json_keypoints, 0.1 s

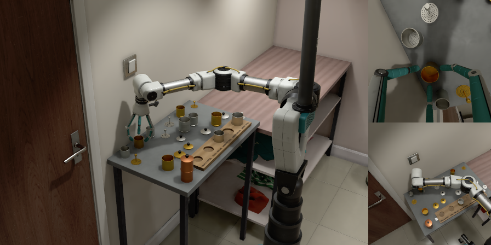R 744 25 52, 14 -1 -99, -56 82 -8, 58, tips 0 -35 199, 31 18 199, -31 18 199. Base. Camera -365 1523 1223, 43 -75 -51, -87 -50 0
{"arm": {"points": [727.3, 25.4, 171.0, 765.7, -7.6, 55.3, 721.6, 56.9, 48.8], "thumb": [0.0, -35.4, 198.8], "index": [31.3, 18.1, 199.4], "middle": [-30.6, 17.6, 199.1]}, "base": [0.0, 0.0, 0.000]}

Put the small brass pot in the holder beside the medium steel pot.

{"arm": {"points": [726.7, 25.9, 154.6, 762.5, -3.1, 38.6, 724.0, 53.1, 32.8], "thumb": [0.0, -33.4, 198.8], "index": [27.3, 16.1, 198.4], "middle": [-26.6, 15.6, 198.1]}, "base": [0.0, 0.2, 0.000]}
